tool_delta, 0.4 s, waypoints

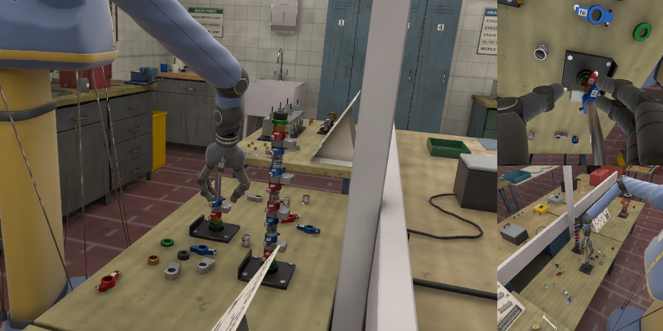R -52 449 1241, -4 96 28, -99 -8 15, 45, tips 0 -35 177, 15 33 179, -15 33 178. Base. Camera 602, 2 28 96, 100 -6 0

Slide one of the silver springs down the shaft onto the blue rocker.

R517430541507528493490t500506499i500494499m500494499 B500500500
